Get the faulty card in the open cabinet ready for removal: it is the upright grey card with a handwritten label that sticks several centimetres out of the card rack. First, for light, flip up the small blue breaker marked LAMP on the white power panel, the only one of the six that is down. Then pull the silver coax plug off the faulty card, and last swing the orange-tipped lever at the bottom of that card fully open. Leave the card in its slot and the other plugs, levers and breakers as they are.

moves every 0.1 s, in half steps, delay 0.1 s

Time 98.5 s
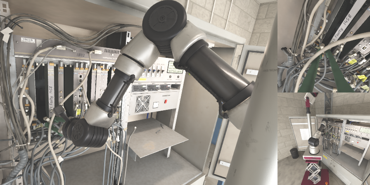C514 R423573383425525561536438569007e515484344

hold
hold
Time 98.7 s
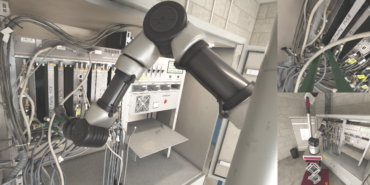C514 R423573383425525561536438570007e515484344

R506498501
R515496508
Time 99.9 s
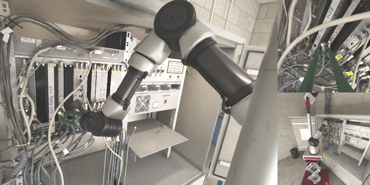C514 R431571394425525561536438570026e522481349

R498498498
hold
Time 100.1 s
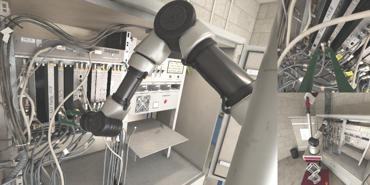C514 R431571394425525561536438570026e522481349

hold
hold
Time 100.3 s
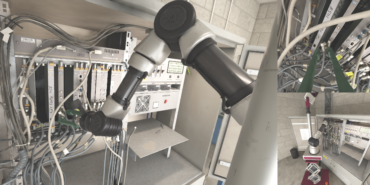C514 R431571395425525561536438570026e522481349

R505496491
R510494487
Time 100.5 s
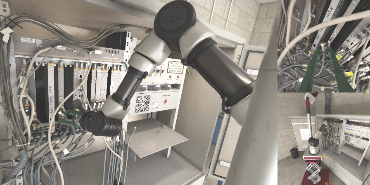C514 R432571394425525561536438570026e523480349

R519492479
R527492472498502502500
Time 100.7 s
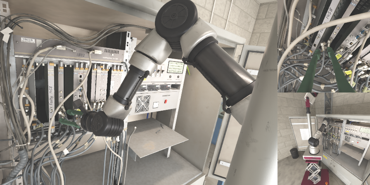C514 R433571392425525561536438570026e523479348

R526492468495504507500
R520496467491506511500
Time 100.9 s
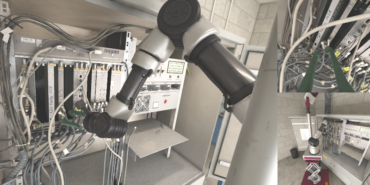C514 R437570389425525562539440570026e524478347

R508504473486508516500
R497512476481510521500
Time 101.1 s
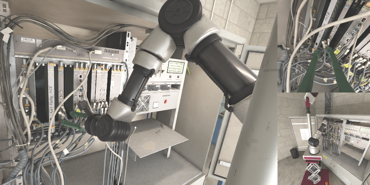C514 R438570386426523563546449573026e524478348

R491514481479510523500
R487516481479510523500
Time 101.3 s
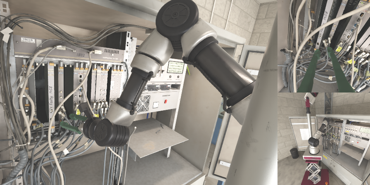C514 R437572384426522564553459575026e522481350

R487514481479512525500e497542541
R487516480479512525500
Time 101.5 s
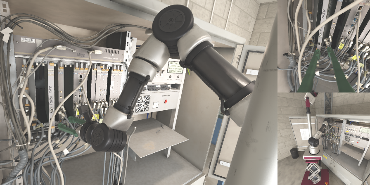C514 R436573383427521565558468575026e520485352

R489516481479512525500
R489516481479512525503
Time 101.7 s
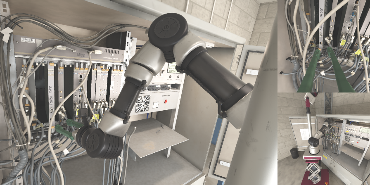C514 R435576381429519567565483574026e518490354

R486516486481510521500
R483514492484508518500
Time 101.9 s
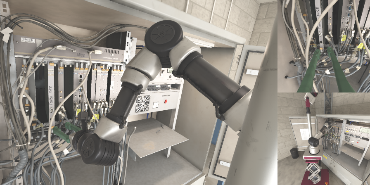C514 R433577380429518568568491573029e516493355

R482510500490506513500
R482508504493504509500
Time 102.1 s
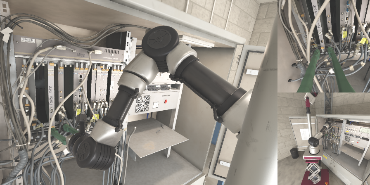C514 R431579380430518570570498571029e515497356

R487504506
R491502505
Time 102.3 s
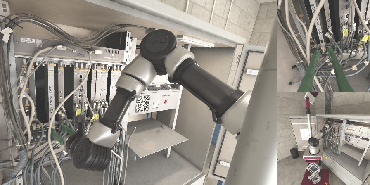C514 R430579381431517570571500570029e514498357

hold
hold
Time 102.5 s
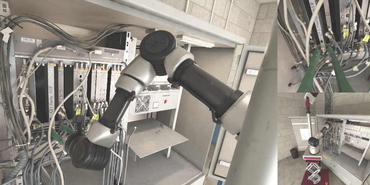C514 R429579382431517570571500570029e514498357

hold
R489500506
R478504513
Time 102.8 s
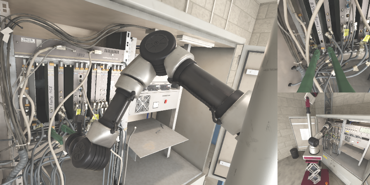C514 R429579382431517570571500571029e514498357

R468506520
R467506523
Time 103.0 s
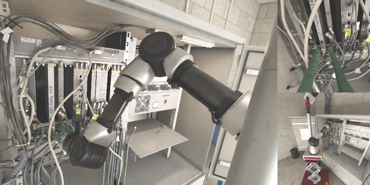C514 R424580386431517570571500570029e514500357

R472506520
R480504513500500500471
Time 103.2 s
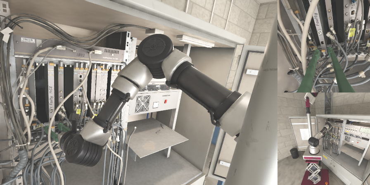C514 R422581388431517570571500570029e513501357

R489502506
R496500501
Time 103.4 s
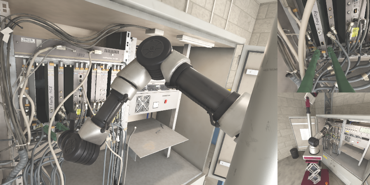C514 R421581389431517570571500570013e513502357

hold
hold
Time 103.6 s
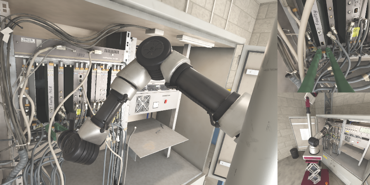C514 R421581389431517570571500570013e513502357

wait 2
R500502498
R501506496
R505512491
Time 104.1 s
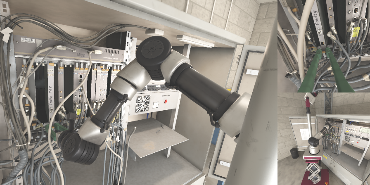C514 R421581389431517570571500570013e512502358

R506516485
R508520481
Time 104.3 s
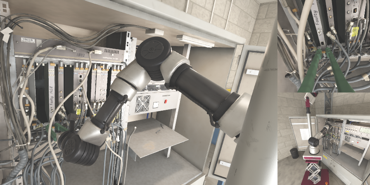C514 R422582388431516571571501570013e512503357

R506522483e513518522
R504524487
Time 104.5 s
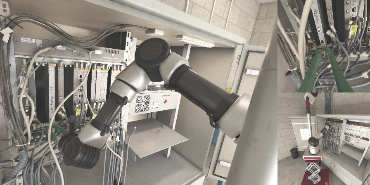C514 R423584386431516571571500570013e511505358

R501524490
R499524494
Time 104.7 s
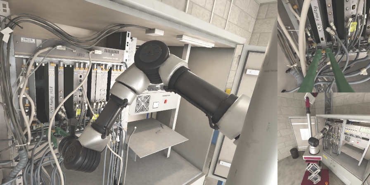C514 R423586386431516570571500570013e511506358

R497524494
R497520496
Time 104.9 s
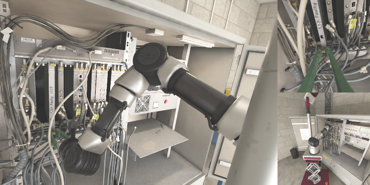C514 R423588386431516570571500570013e510508358

R497514496
hold
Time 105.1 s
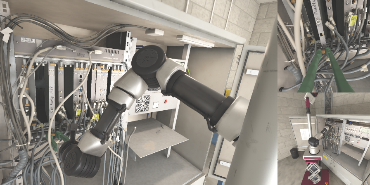C514 R423589386431516570571500570013e510509359

hold
hold
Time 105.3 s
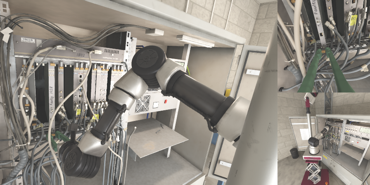C514 R423589386431516570571500570013e510509359

R499508494498498498510
R501504492498498498509
R507498489500498498512
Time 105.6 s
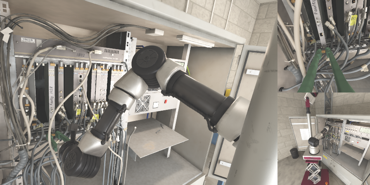C514 R423590385430517570571501571022e510509359

R518488482
R531486472
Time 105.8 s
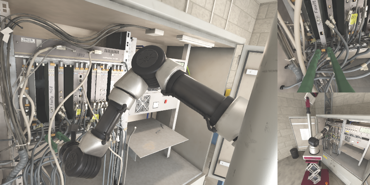C514 R424589384430517570571500571026e511507358

R546482468
R560478466500502500509
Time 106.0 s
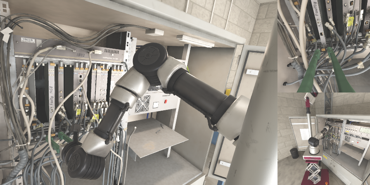C514 R430587380430517569570500571026e512505358

R565474469
R563472473500500500521e541470521
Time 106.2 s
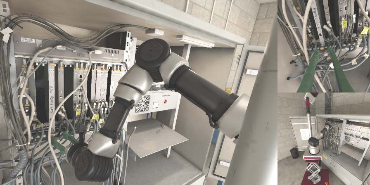C514 R436585378430517570571500571035e514501358

R556472482
R549474489500500500515
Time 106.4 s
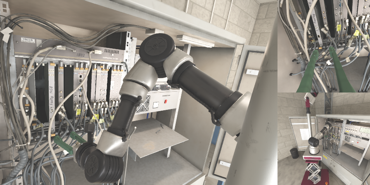C514 R444581375430518569570500571056e517497359

R533480492
R521486493
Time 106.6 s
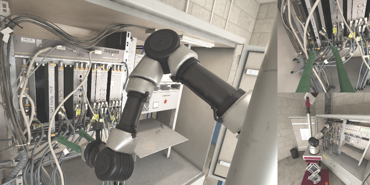C514 R448579374430518569570500571064e519495359

hold
R502498498
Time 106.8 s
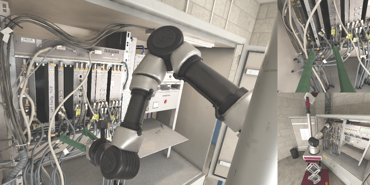C514 R450578374430518569570500571064e520494358

hold
hold
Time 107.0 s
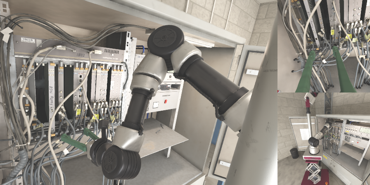C514 R450578374430518569570500571064e520494359

hold
hold
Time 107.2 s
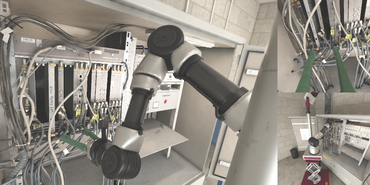C514 R450578374430518569571500571064e520494358

hold
hold
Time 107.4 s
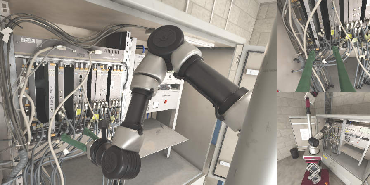C514 R450578374430518569571500571064e520494358

hold
hold
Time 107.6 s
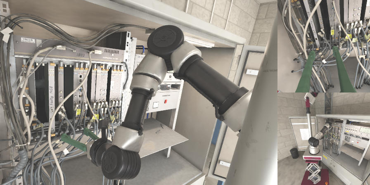C514 R450578374430518569571500571064e520494358

done
